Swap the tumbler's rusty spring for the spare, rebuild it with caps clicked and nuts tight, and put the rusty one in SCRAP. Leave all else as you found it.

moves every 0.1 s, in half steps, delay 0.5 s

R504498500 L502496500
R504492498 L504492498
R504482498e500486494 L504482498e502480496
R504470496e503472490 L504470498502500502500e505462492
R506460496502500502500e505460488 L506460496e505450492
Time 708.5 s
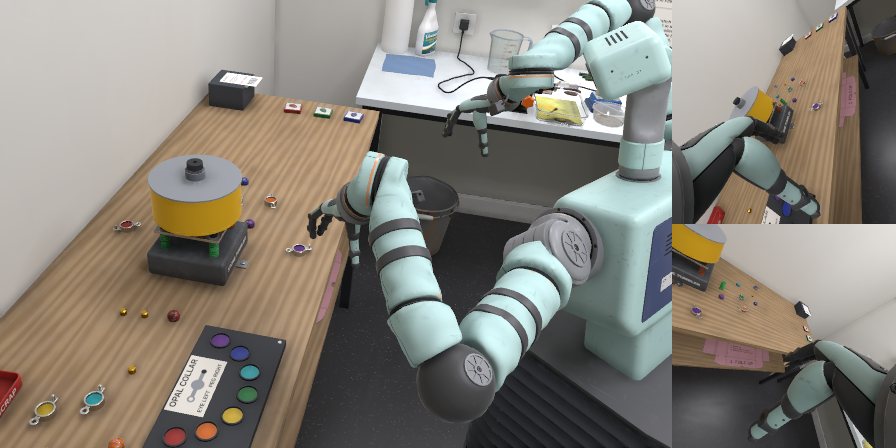C534 R574637527500600500438500579081t513490603i518589604m503590605e647575553 L510652456500600500561500421080t513510603i518411604m503410605e544638373

R506454496e507456488 L506452496e500442494
R504446498e509454487 L504444498e498438496
R502450502e507458486 L502448500e496444498
R502456502e505460490 L502456502e498450498
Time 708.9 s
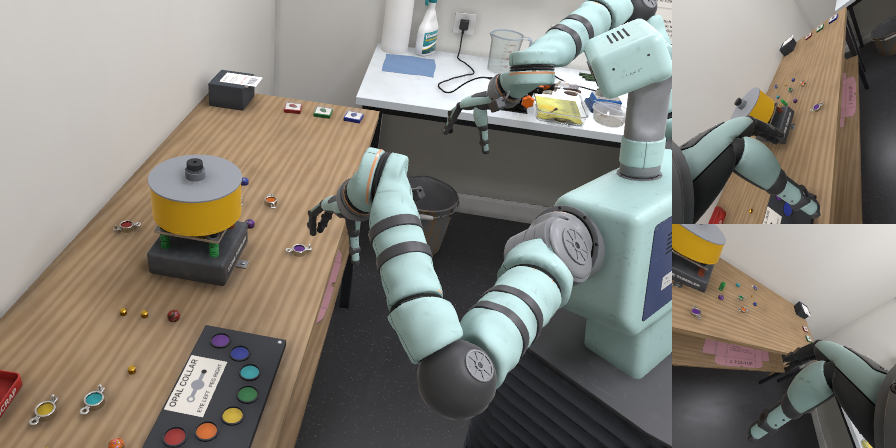C534 R574634527500600500438500579081t513490603i518589604m503590605e648573552 L510650456500600500561500421080t513510603i518411604m503410605e544637373

R502458500e505460490 L502458502e500452496
R502458500e505460488 L504458500e500452496
R504460500e503462490 L504458498e500456496
R504458500e503462492 L502458498e498454498
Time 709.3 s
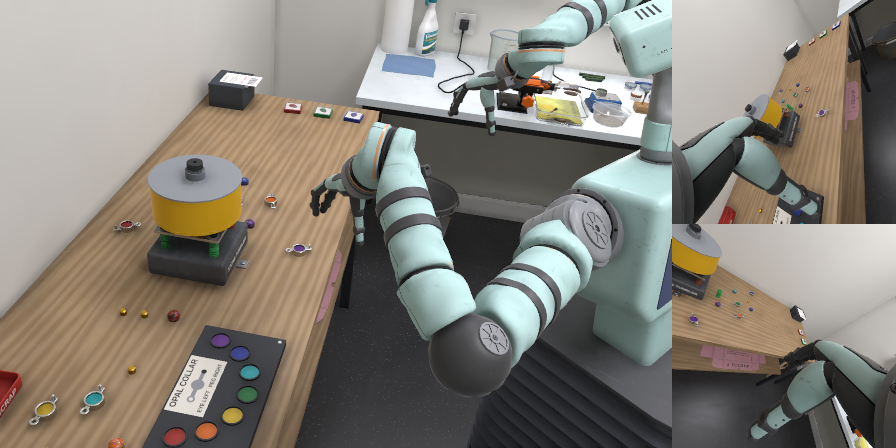C534 R575624526500600501438499579081t513490603i518589604m503590605e650563549 L510639455500600501561501421080t513510603i518411604m503410605e545624371

R502458500e503460490 L502456500e498452498
R502462500e501462490 L504460500e500454498
R502462500e503462492 L502462500e500456498
R502460500e503462492 L502460500e500456498
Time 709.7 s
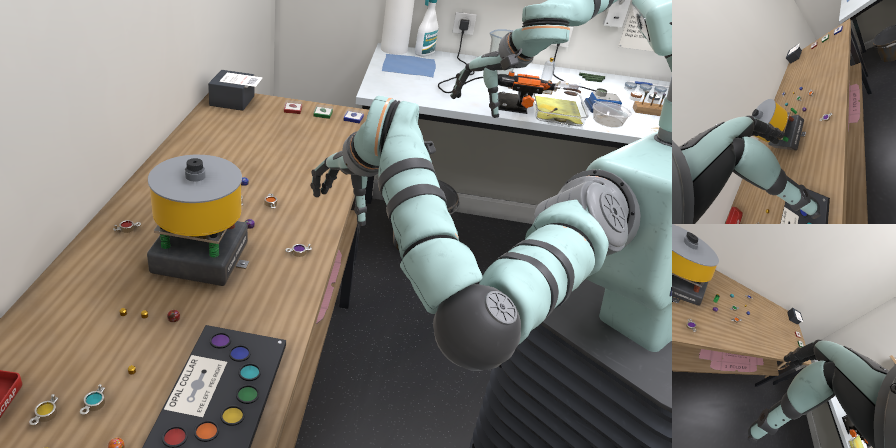C534 R574615527500600501438499579081t513490603i518589604m503590605e652554547 L510630455500600501561501421080t513510603i518411604m503410605e544613370

R504458500e503462492 L502458500e498454500
R504458502e502462494 L504456500e498454500
R504460502e501462492 L504456500500500500500e498454500
R502462500e501462492 L502460500e498458500
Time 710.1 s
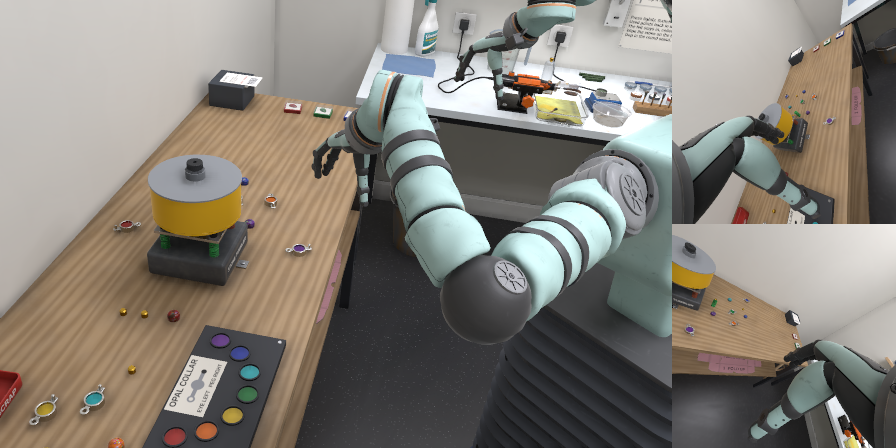C534 R574606527500600501438499579081t513490603i518589604m503590605e653545544 L510622455500600501561501421080t513510603i518411604m503410605e544603370

R502464500e498464494 L502464502e498460500
R502470502498500500500e496466496 L502470502e500462500
R502480502e496474498 L502478500e500472498
L504488500498500500500e498490500
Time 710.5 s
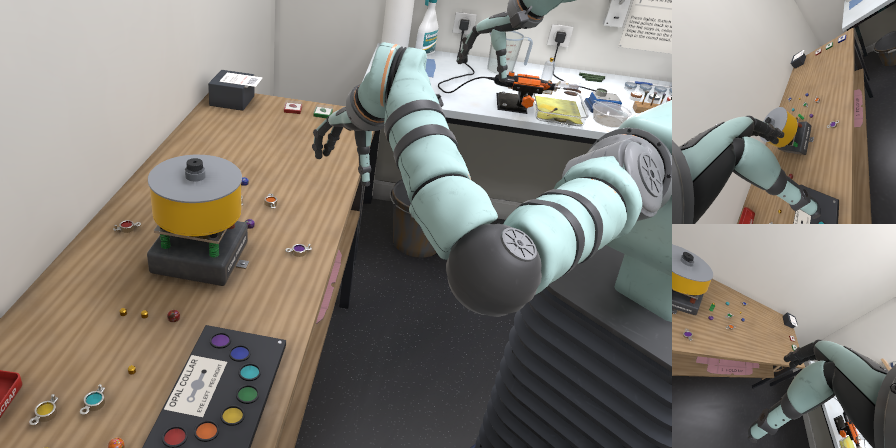C534 R574597527500600501438499579081t513490603i518589604m503590605e654536543 L510613456500600501561501421080t513510603i518411604m503410605e544593369

L504496500
L502496500500500500500
hold
hold
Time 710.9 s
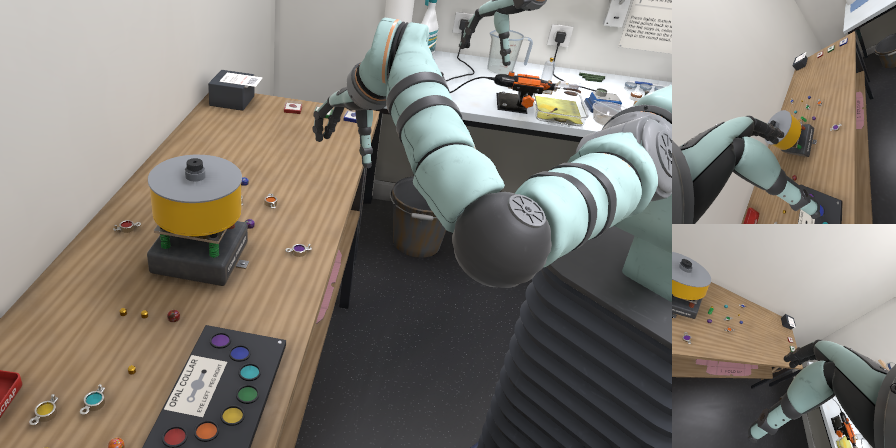C534 R574590527500600500439500579081t513490603i518589604m503590605e654528542 L510606456500600501562501421080t513510603i518411604m503410605e544583369

hold
R504498494498500500500
R503504484488500501500
R500514468474500504500e497514514
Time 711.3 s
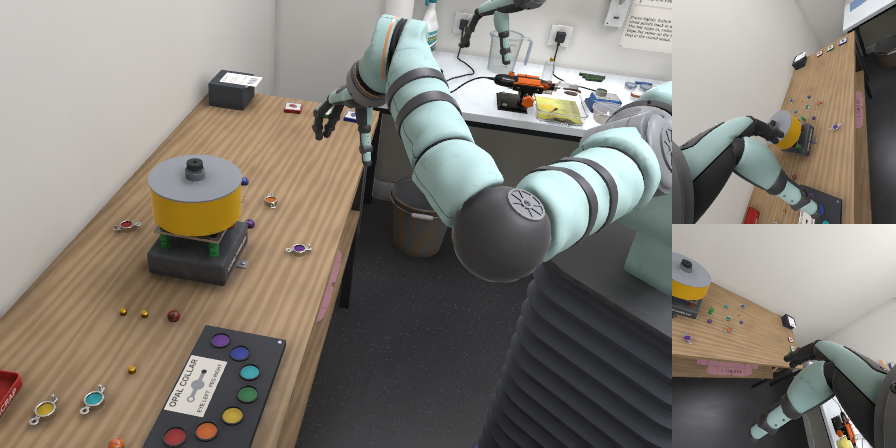C534 R574591527500600500438500579081t513490603i518589604m503590605e654527542 L509606456500600500562500421080t513510603i518411604m503410605e543582370

R500520452460500505500e499520520 L504496500
R499520434445504506500e498530530
R498512416429508509500e497540540
R499498402413512510500e500550548
R500476396399518507500e504560552
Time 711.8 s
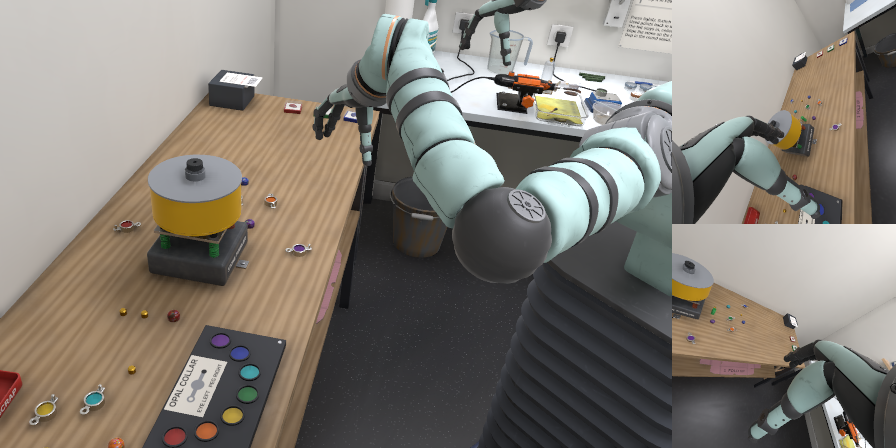C534 R574591526500600496438503579081t513490603i518589604m503590605e653527543 L510606456500600500562500421080t513510603i518411604m503410605e544582370

R499446402385526504500e508570555
R496414419374534501500e514578557
R491384453362542494500e518590557
R486364499353546487500e526596556
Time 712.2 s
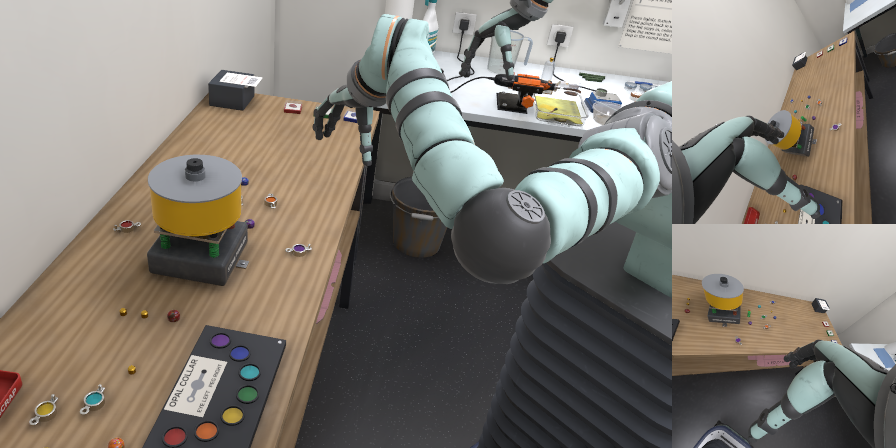C534 R572596510494590457440531574081t513490603i518589604m503590605e653534549 L510606456500600500562500421080t513510603i518411604m503410605e544582370

R484358555345550479500e532602551
R484372613340552472500e541608547
R486406663336552466500
R497452702334550462500
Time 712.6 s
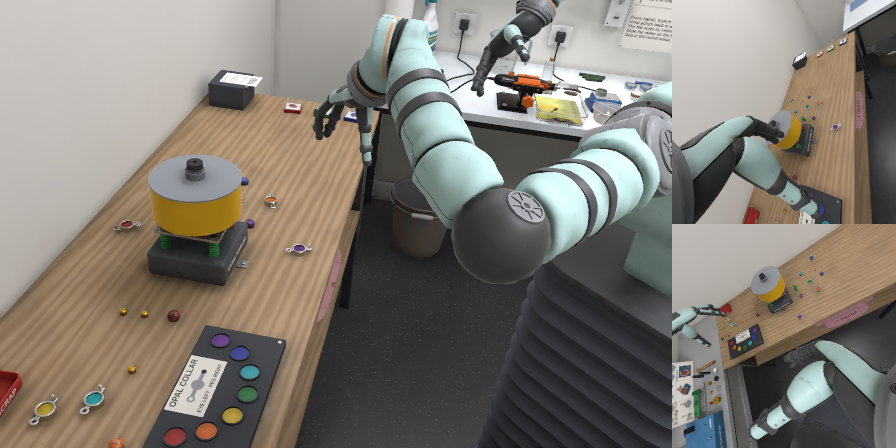C534 R571583487478529407450579536081t513490603i518589604m503590605e655547560 L510606456500600500562500421080t513510603i518411604m503410605e544582369

R514504720337550460500
R534560715340548460500e566604509
R556604695344546460500e570604501
R576636664352546461500e569596491
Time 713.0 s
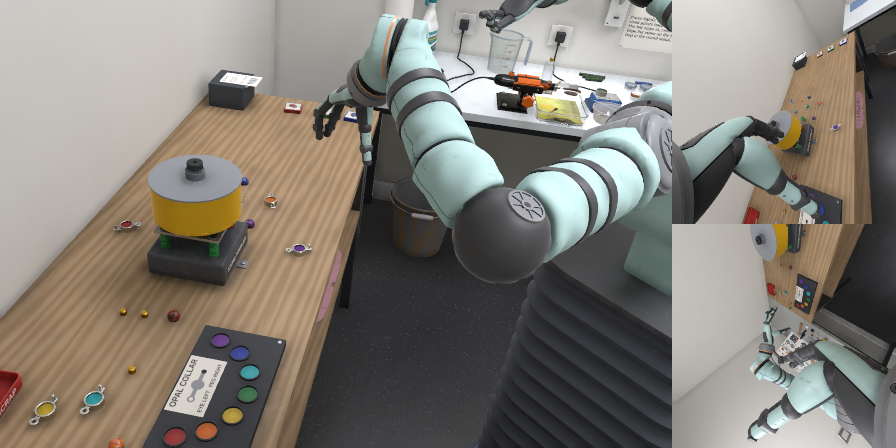C534 R565551499442440446462579452081t513490603i518589604m503590605e662567571 L510606456500600500562500421080t513510603i518411604m503410605e544582369

R593656625364546462500e573584485
R606658584376544463500e574570479
R615650551390542464500e572560475
R619636523402540463500e568548475
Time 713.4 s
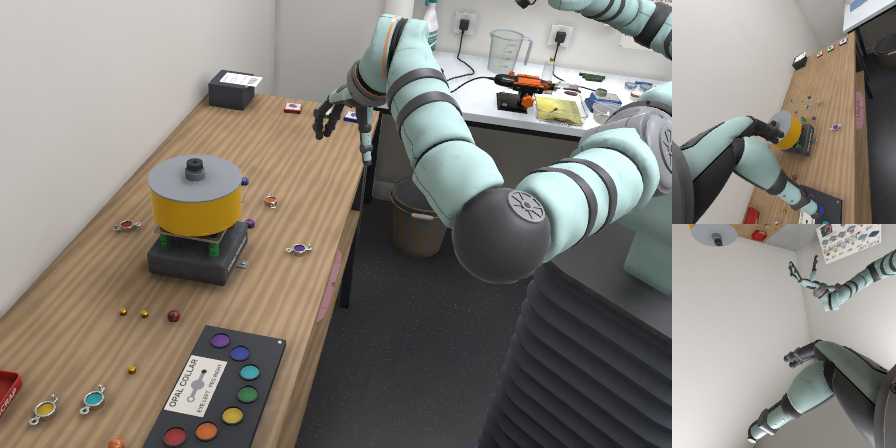C534 R566552548421461547448501415081t513490603i518589604m503590605e676590576 L510606456500600500562500421080t513510603i518411604m503410605e544582369

R618618503416536464500e562540472
R611598488430532467500e556532472
R600578479442528470500e550522476
R588560476454524471500e542514479
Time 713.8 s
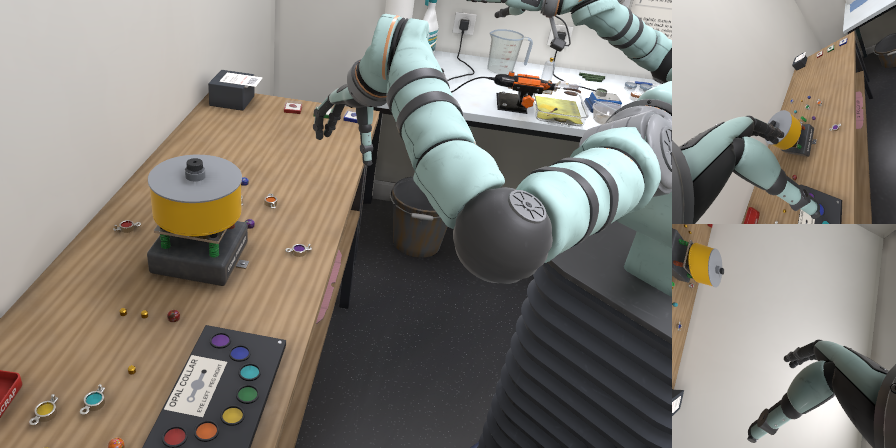C534 R586588577444549567419453466081t513490603i518589604m503590605e693608573 L510606456500600500562500421080t513510603i518411604m503410605e544582369

R574544477464518475500e533510482
R560530480473514480500e529506486
R543520485483510487500e519502489
R525508492489506491500e510500495
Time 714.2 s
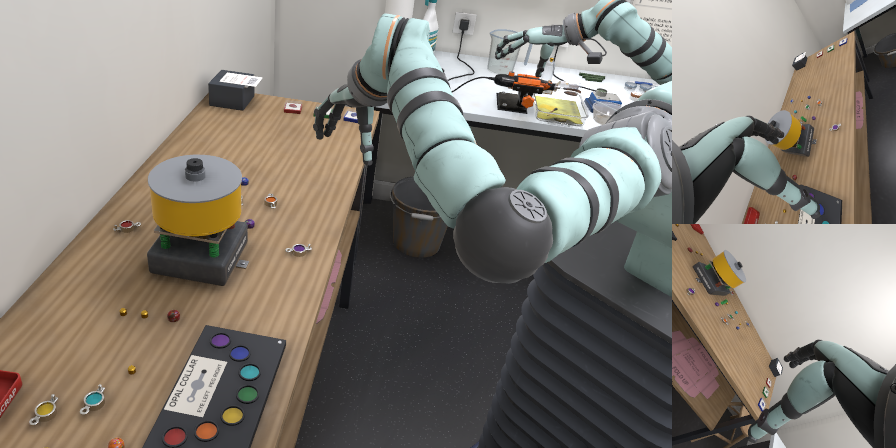C534 R611616578476592530406471516081t513490603i518589604m503590605e708618567 L510606456500600500562500421080t513510603i518411604m503410605e544582369

R510502497e504498500
R504498498
hold
hold
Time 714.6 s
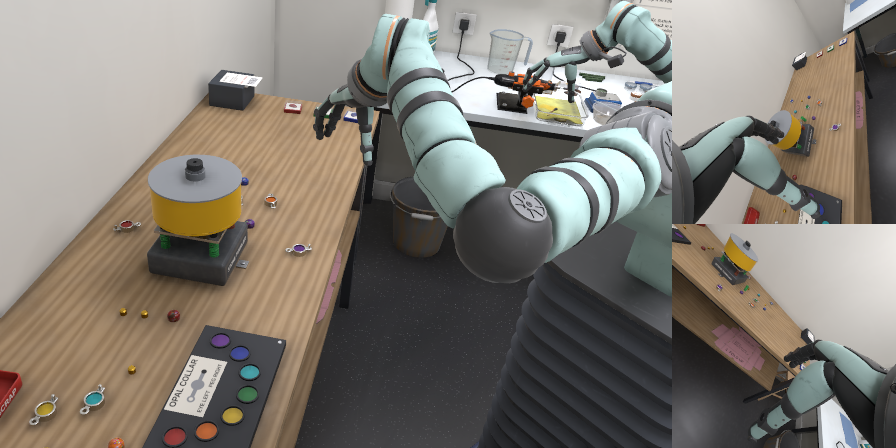C534 R628627573496600505406495535081t513490603i518589604m503590605e716621562 L510606456500600500562500421080t513510603i518411604m503410605e544582369

hold
hold
hold
R504494498
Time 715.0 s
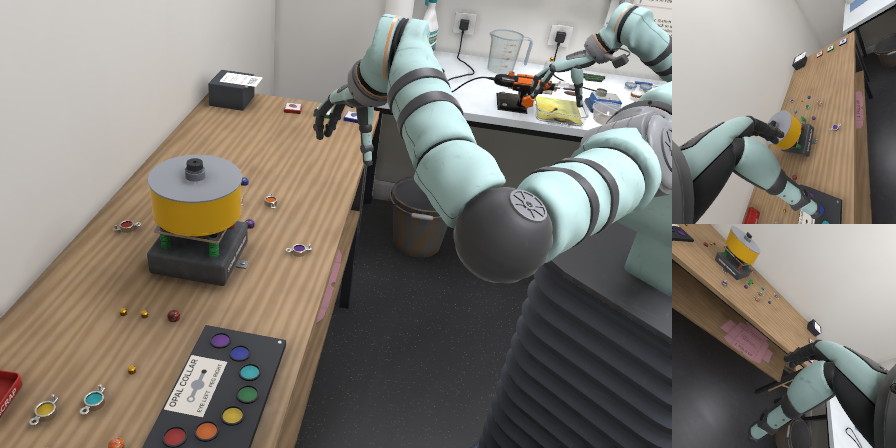C534 R631629572500600500407500537081t513490603i518589604m503590605e717621562 L510606456500600500562500421080t513510603i518411604m503410605e544582369

hold
hold
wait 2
L502500498500502500500
L500508498500506496500e498516500
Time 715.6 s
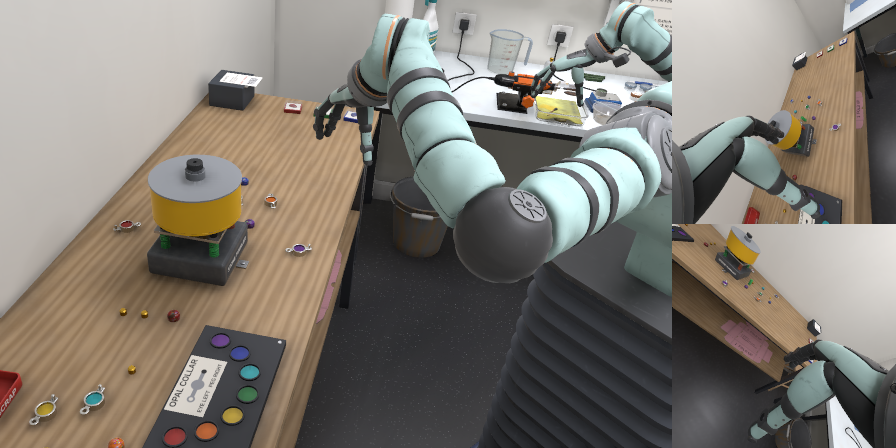C534 R632628572500600500407500537081t513490603i518589604m503590605e717620562 L510606456500600500562500421080t513510603i518411604m503410605e544582369

L500518498498512494500e494528504
L502528500499518492500e489540509
Re498500500 L504536506499524490500e487552515
L509542517501534488500e482562525
L518546533503542488500e477570536
L528550552505552488500e470572554
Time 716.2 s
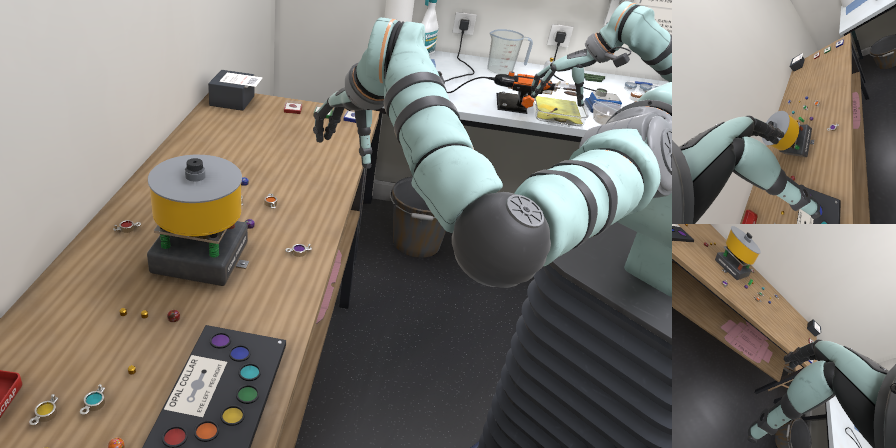C534 R632628572500600500407500537081t513490603i518589604m503590605e718620562 L510607456502600500559499419080t513510603i518411604m503410605e543584370

L539548569507562488500e465568570
L552540584509570493500e462560585
L565532595510576495500e461550599
L575522600512580499500
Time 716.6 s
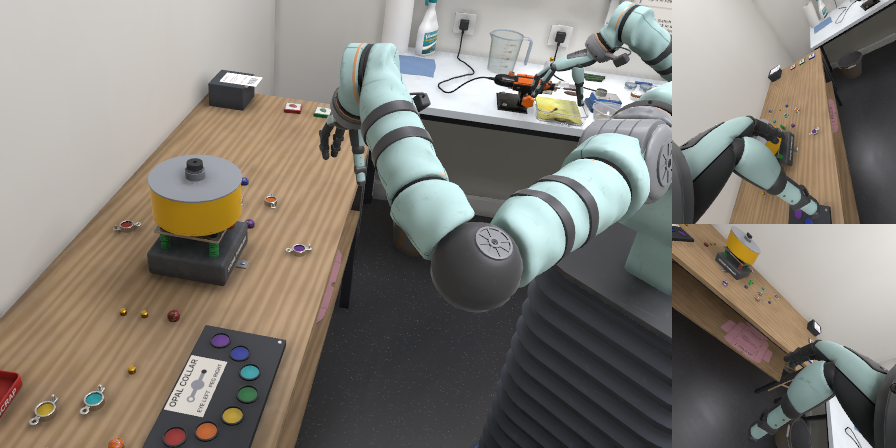C534 R632628571500600500407500537081t513490603i518589604m503590605e717620562 L511617459510599498539494408080t513510603i518411604m503410605e540595373

L581512600514582503500
L583502592514582505500e471510618
L582496580511578509500e478492611
L575492568511570511500e485484601
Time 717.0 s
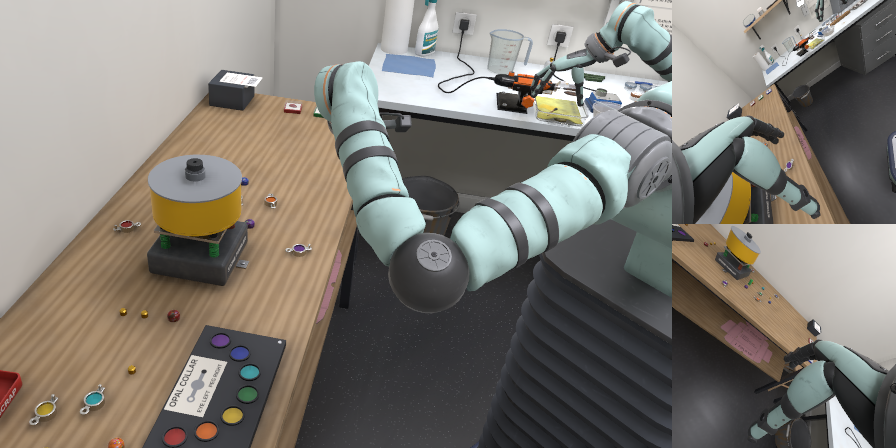C534 R632628571500600500407500537081t513490603i518589604m503590605e717620562 L521627475516599496490498401080t513510603i518411604m503410605e533610388

L566490553509560509500e492482588
L553492538507548509500e495480570
L538492527506536506500e498482552
L525494514504524504500e499488534
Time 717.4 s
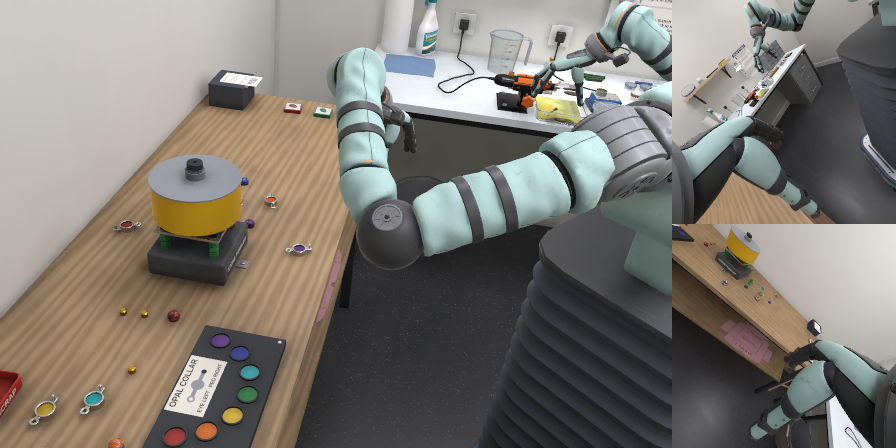C534 R632628572500600500407500537081t513490603i518589604m503590605e718620562 L538630497510599496433504426080t513510603i518411604m503410605e525615414

L512494505
L504496500502502500500
hold
L500498496500500500500
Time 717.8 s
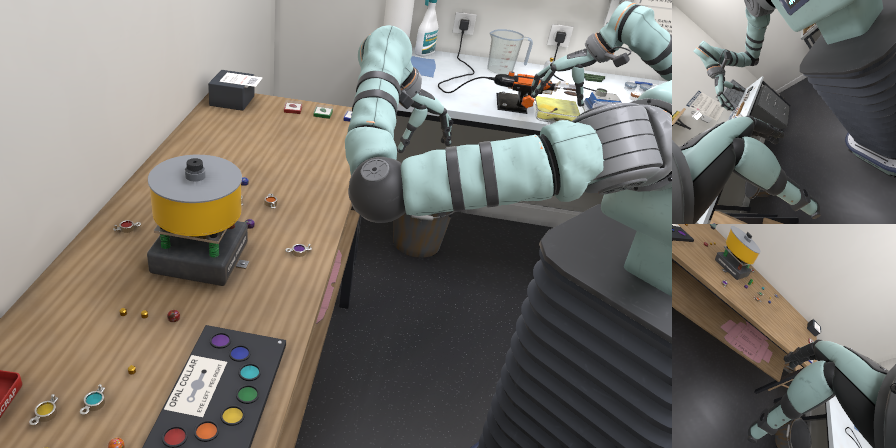C534 R632628572500600500407500537081t513490603i518589604m503590605e718620562 L551629508501600499408501462080t513510603i518411604m503410605e522611433

hold
B502500502
B509500509
B518499520
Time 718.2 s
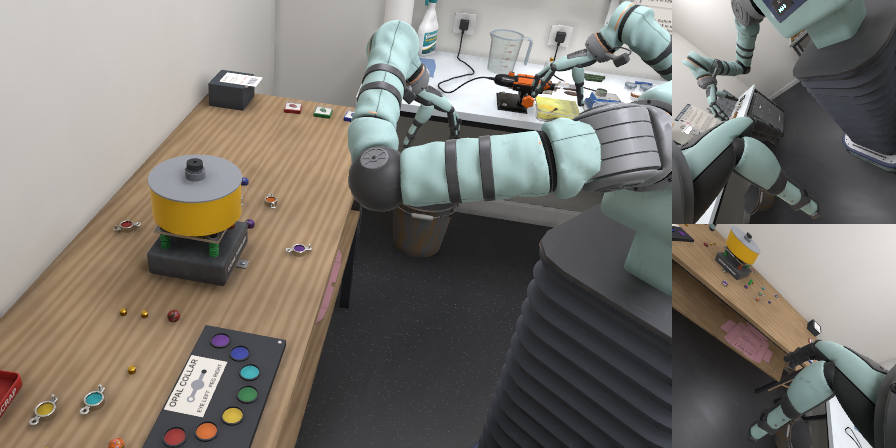C534 R632628572500600500407500537081t513490603i518589604m503590605e718620562 L553629510500600500405500469080t513510603i518411604m503410605e522609438

B527499530
B536499539
B544500547
B550500554
B555500560
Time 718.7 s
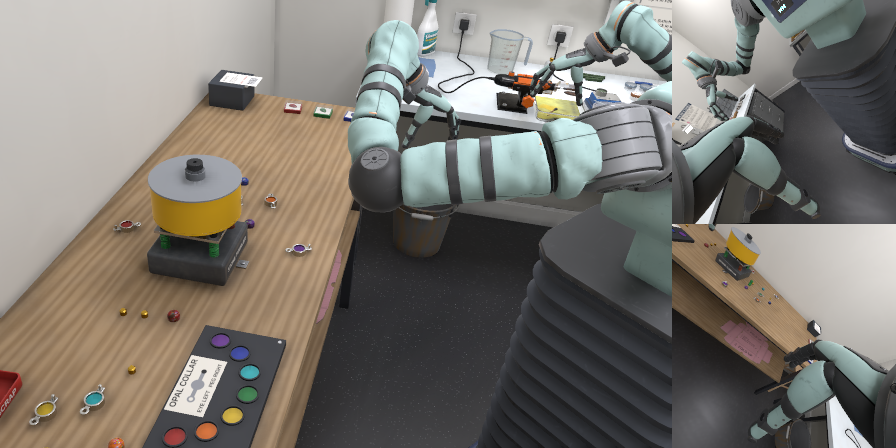C534 R630628572500600500407500536081t513490603i518589604m503590605e715620564 L552628509500600500405500468080t513510603i518411604m503410605e521609438

B559500565
B562501568
B564501569
B564501570
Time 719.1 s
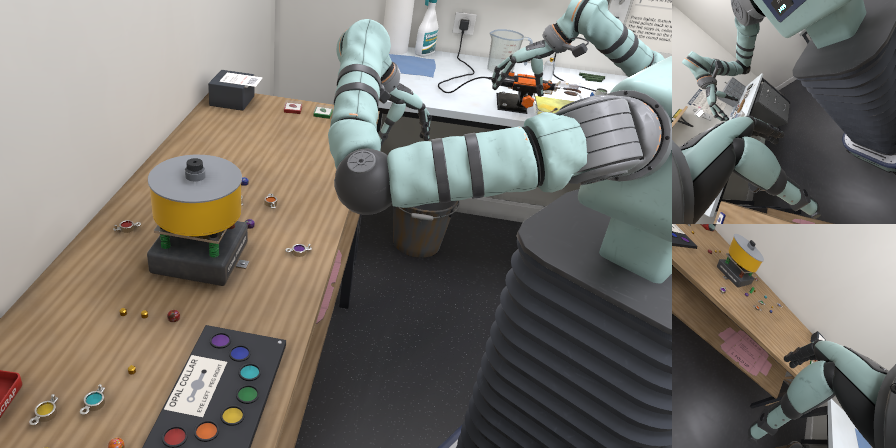C534 R608628582500600500403500525081t513490603i518589604m503590605e693620583 L537629511500600500410500457080t513510603i518411604m503410605e515609435

B562501568
R502496494 B559500565
B555500560
B550500554
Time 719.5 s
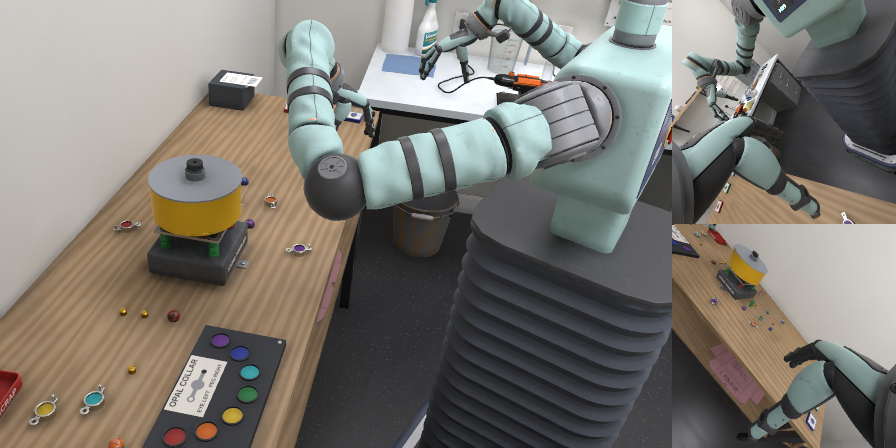C534 R566628592500600500400500506081t513490603i518589604m503590605e650620609 L511629508500600500420500440080t513510603i518411604m503410605e505609430

B543500546
B535499538
B527499529
B518500520
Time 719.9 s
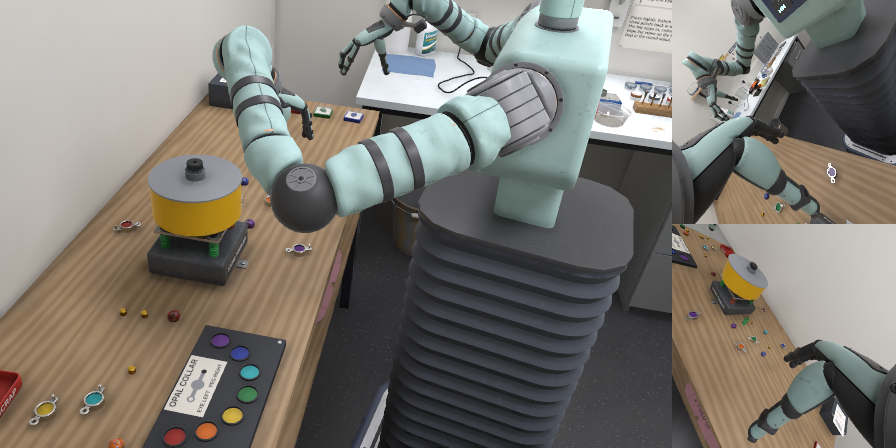C534 R521629593500600500401500485081t513490603i518589604m503590605e600620628 L485629500500600500434500425080t513510603i518411604m503410605e496609421

B508500510
hold
hold
hold
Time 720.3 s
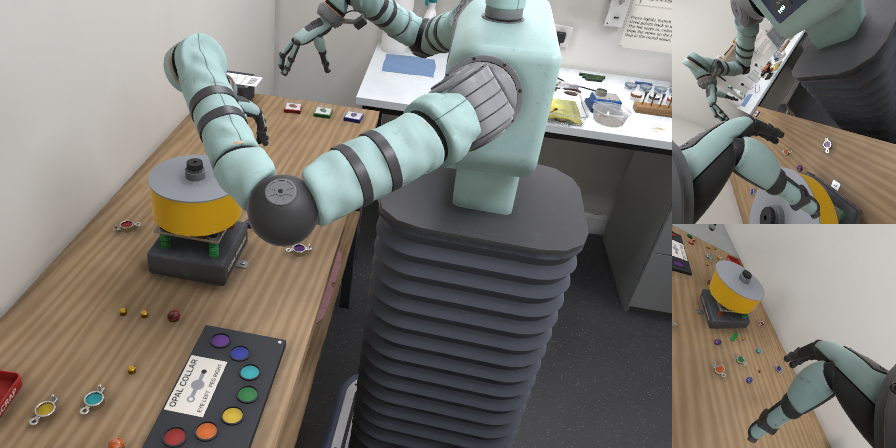C534 R490629588501600500405501470081t513490603i518589604m503590605e564620634 L468629490500600500446500416080t513510603i518411604m503410605e490609414

hold
hold
hold
hold
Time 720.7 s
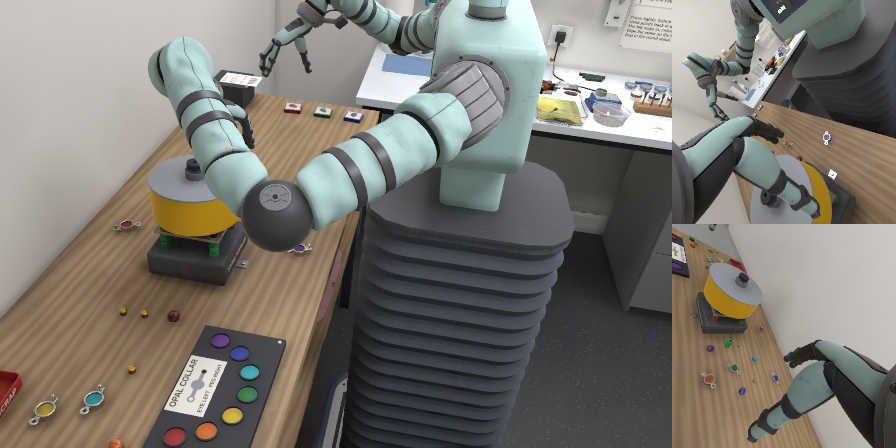C534 R483628585500600500406500467081t513490603i518589604m503590605e554620635 L464629487500600500449500414080t513510603i518411604m503410605e489609412

hold
hold
L487504517498516502500t500499500i500501500m500501500
L465514536496534504500t500494501i500506501m500507500
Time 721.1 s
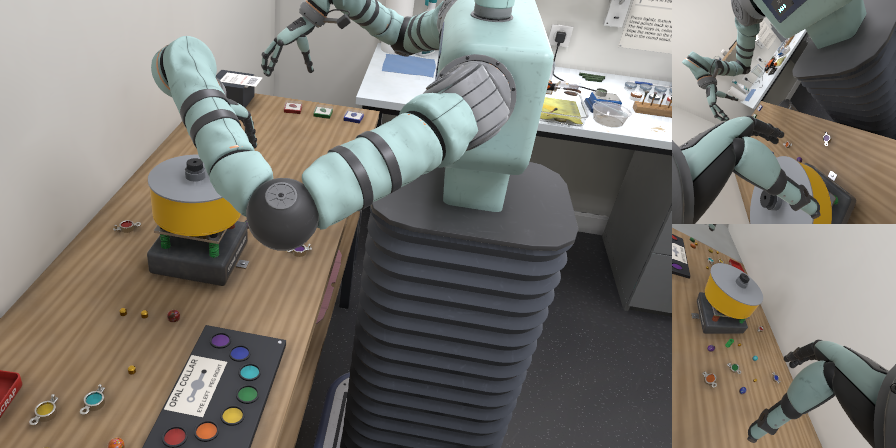C534 R483628586500600500406500467081t513490603i518589604m503590605e554620635 L464629487500600500449500414080t513510603i518411604m503410605e489609413

L448522554494550506500t500488501i500511501m500512500
L435528567491560507500t500485501i500514501m500512500
L430530573493566512500t500488500i500512500m500512500
L437526570495572516500t500489500i500511500m500512500
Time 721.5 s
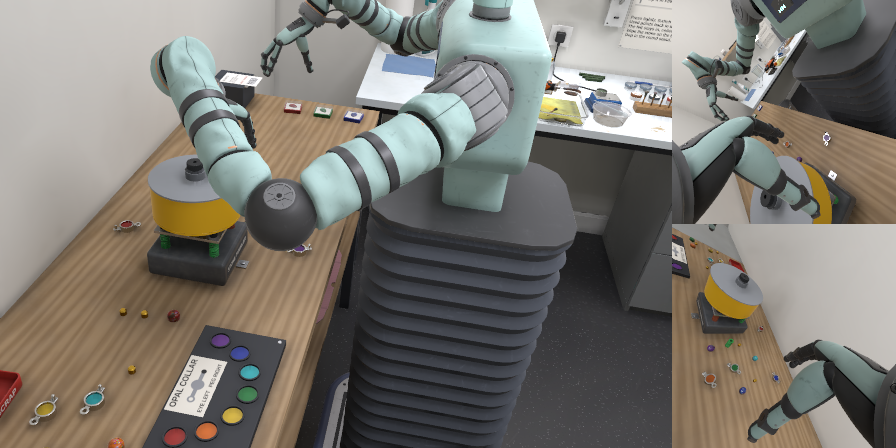C534 R483628586500600500406500467081t513490603i518589604m503590605e554620635 L465629487500600500449500414080t513510603i518411604m503410605e489609413

L463516543494582522500t500495500i500502500m500502500
L489504515496590528500t501478497i500512499m500507499e490462553
L500498500500596528500t500497500i500503500m500504500e493458512
L503498492502600524500t501485497i500512498m500508499e494466496
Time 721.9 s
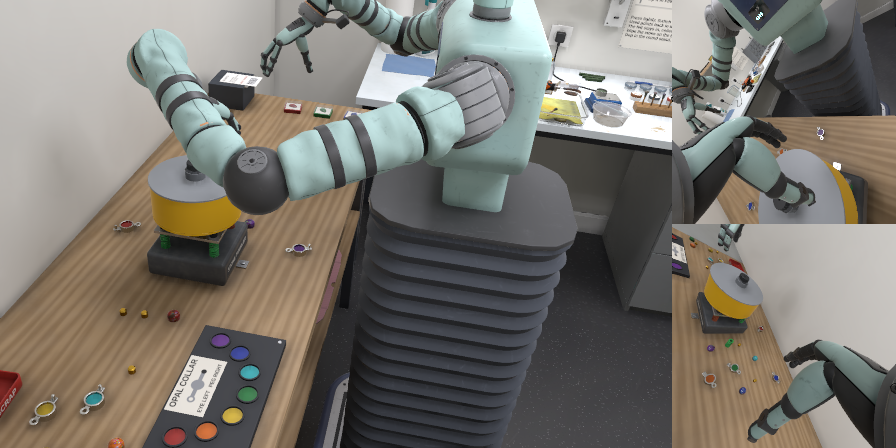C534 R483628586500600500406500467081t513490603i518589604m503590605e554620635 L453634498496600496422495437064t513499605i518422606m503421605e479606433

L503498492505602514500t499507501i500498500m500501500e497468492
L500496494504602506500e496470496
L498496496498602500500e498468504
L498498498492602495500t500504500e497470514
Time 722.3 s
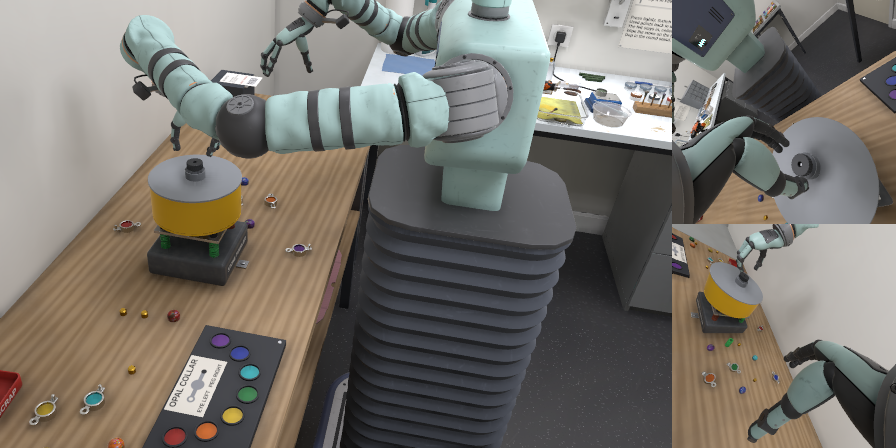C534 R483629586500600500406500467081t513490603i518589604m503590605e554620635 L443639509480598499402480494042t513486604i518433606m504430605e474599455

L498496500486596493500e499468520
L500496500482588495500
L500494500482570497500e501494518
L502496500486550499500e501490514
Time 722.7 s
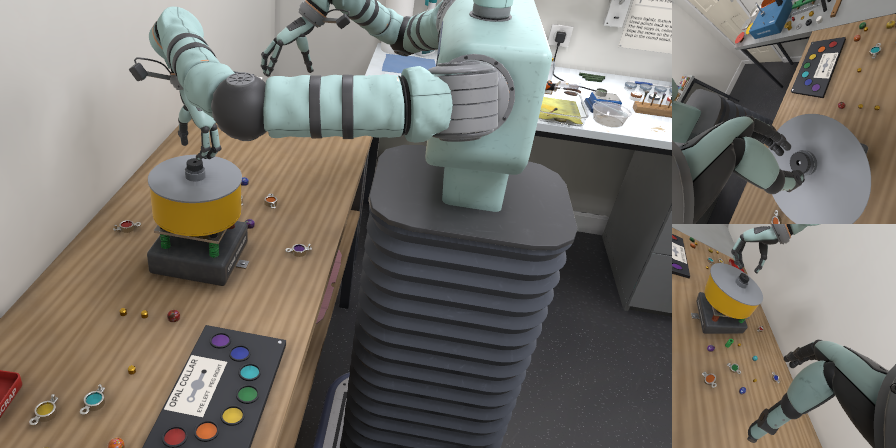C534 R483628586500600500406500467081t513490603i518589604m503590605e554620635 L443638508476595521429468563035t513483604i518437605m504435605e473591453

L502498498490534501500
L502498498494522502500
L502498498496512502500
hold
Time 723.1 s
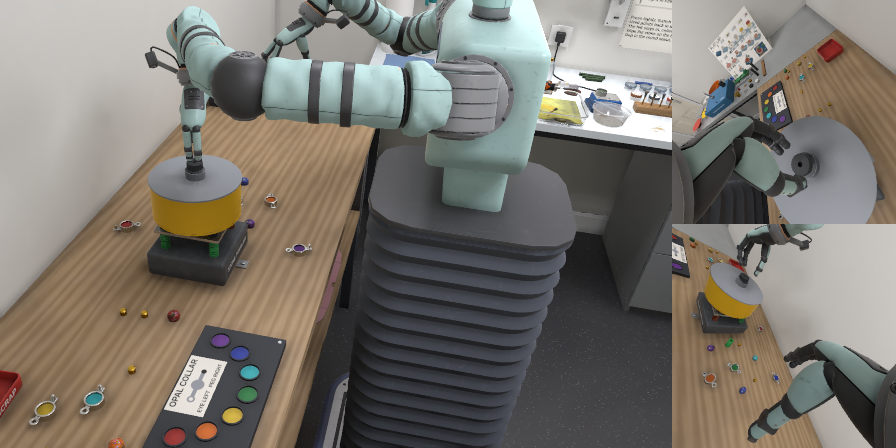C534 R483629586500600500406500467081t513490603i518589604m503590605e554620635 L443639509497598521489479597040t512487604i518435605m504434605e473585456

hold
hold
hold
hold
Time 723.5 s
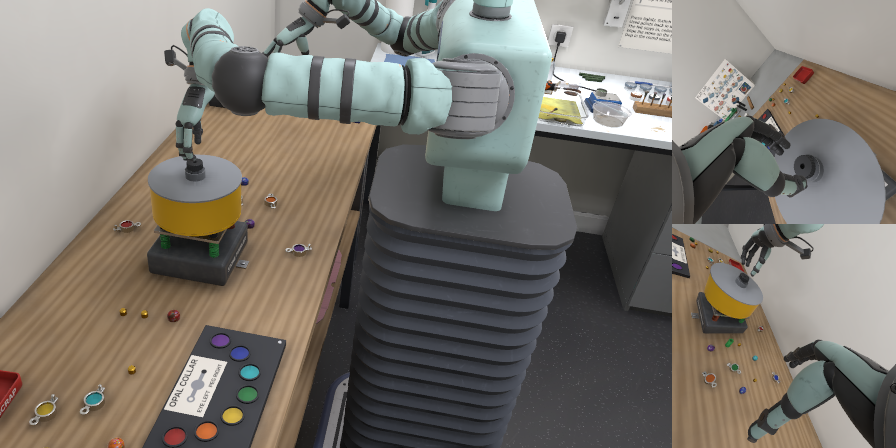C534 R483628586500600500406500467081t513490603i518589604m503590605e554620635 L443639509503599512518487597040t512487604i518435605m504434605e473584458

hold
hold
hold
L502494494
L504494494
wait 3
L502514502
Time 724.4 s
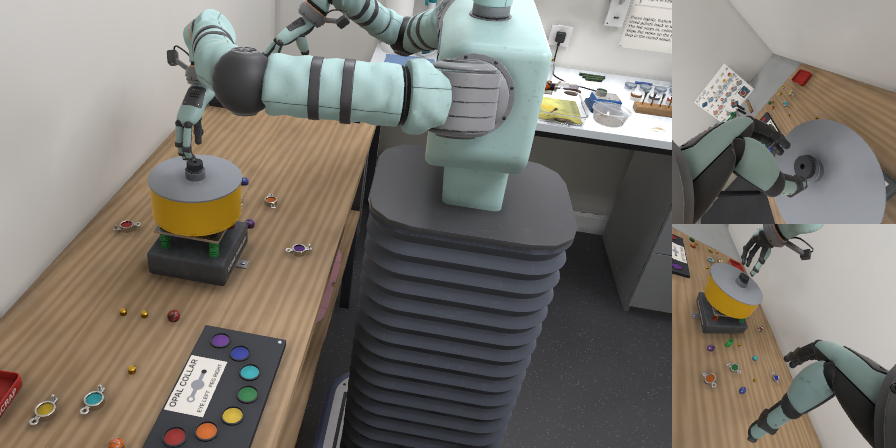C534 R483628586500600500406500467081t513490603i518589604m503590605e554620635 L443639509502599511520488597040t512487604i518435605m504434605e473584458

L502530504
L502530502
L502524498
L502516498
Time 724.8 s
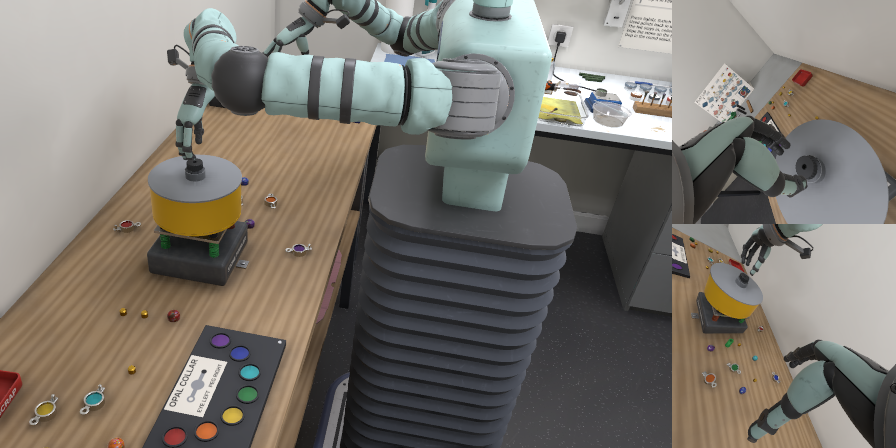C534 R483628586500600500406500467081t513490603i518589604m503590605e554620635 L443638508502599511520488597040t512487604i518435605m504434605e473584458

L502510498t500497500i500503500m500502500
L502504496t500494500i500505500m500504500
Li500505500m500504500
Lt500495500i500505500m500504500
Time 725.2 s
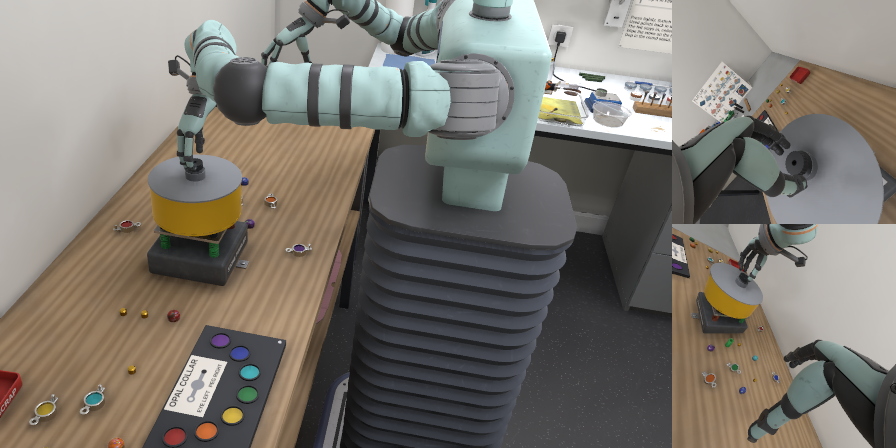C534 R483628586500600500406500467081t513490603i518589604m503590605e554620635 L443644509502599511520488597040t512487604i518435605m504434605e473588459

Lt500496500i500505500m500504500
Lt500496500i500505500m500504500
Lt500501500i500501500m500504500
Lm500504501
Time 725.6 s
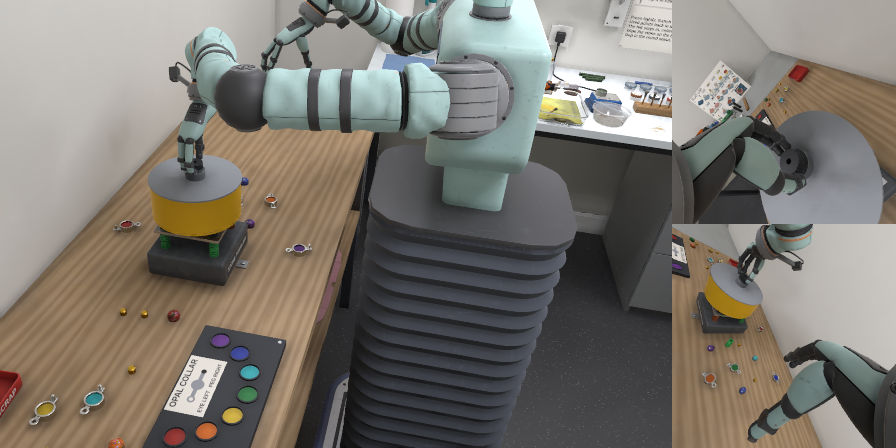C534 R483628586500600500406500467081t513490603i518589604m503590605e554620635 L443647509502599511520488597033t512484605i518438605m504437605e474591459

Lm500504501
Lt500498500i500502500m499500500
Lt501488497i500508498m500502498
Lt502480494i499513496m500505497
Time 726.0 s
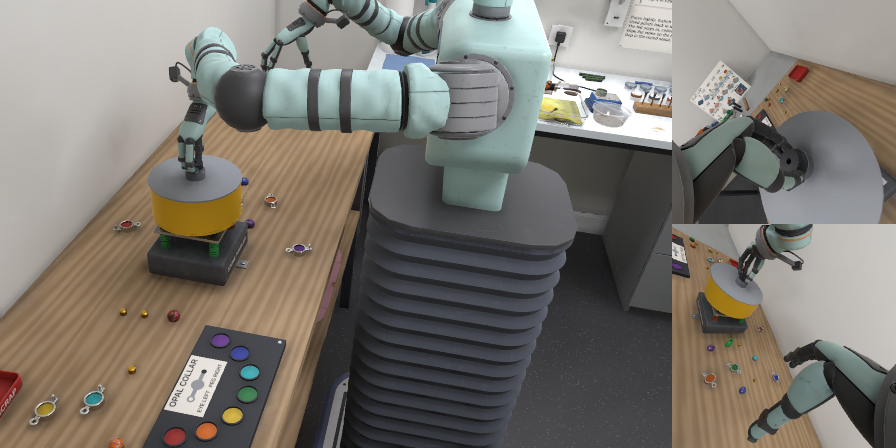C534 R483628586500600500406500467081t513490603i518589604m503590605e554620635 L443647509502599511520488597026t512481605i518442606m504442605e474591459

L502498498502496500500t502480494i499513496m501506497
L502496498502478500500i499513496m500506498
L504496496500460500500t501481495m500507498
L504496498500454500500t501482495m500506498
L504496498500452500500
L504496498500450500500t502481494
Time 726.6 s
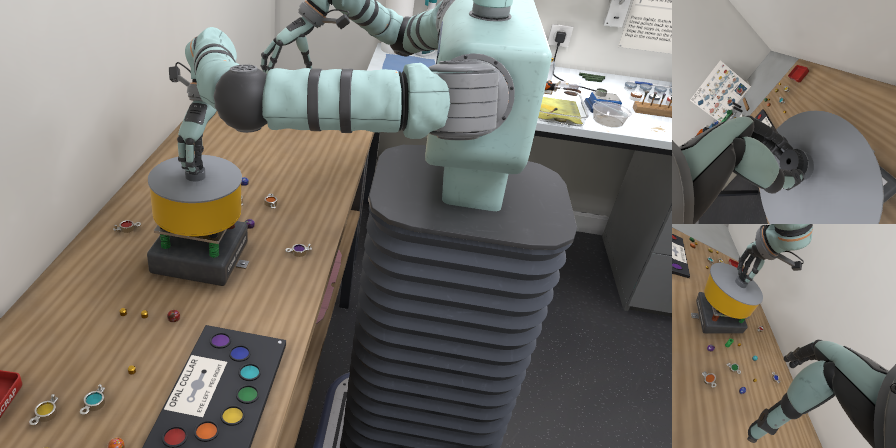C534 R483628586500600500406500467081t513490603i518589604m503590605e554620635 L443647509502599512520488597022t513479604i518444605m503444605e474591459

L504496498502450500500t502482495
L504496498502452500500
L504496498500452500500
L504496498500452500500
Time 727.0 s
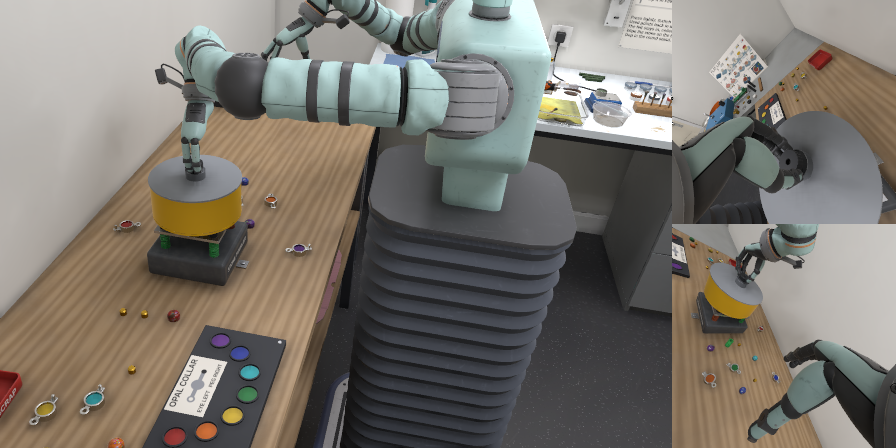C534 R483628586500600500406500467081t513490603i518589604m503590605e554620635 L443647509499599512491488599022t512479604i518444605m503444605e474588462

L504496498500456500500
L502496498500472500500
hold
Lt502481494
